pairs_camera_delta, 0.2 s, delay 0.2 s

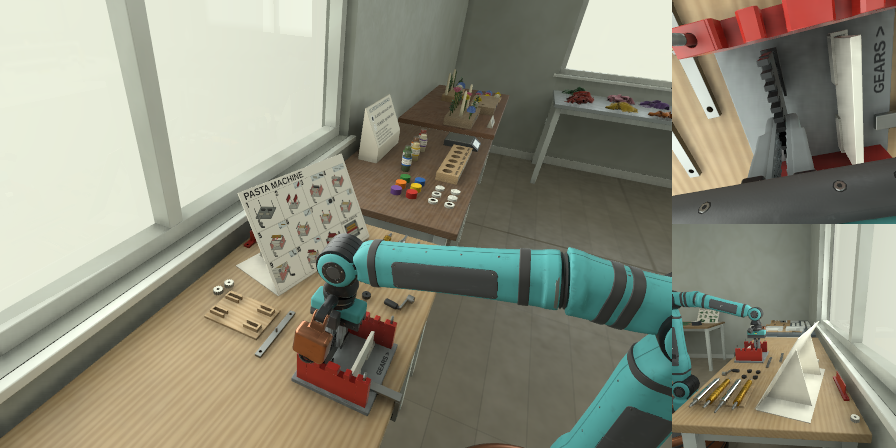R 0 259 870, -6 85 53, 91 27 -33, 7. Base. Camera 740, 6 -85 -53

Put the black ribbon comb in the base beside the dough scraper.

position x=-2 y=+2 z=-1 grip=-7
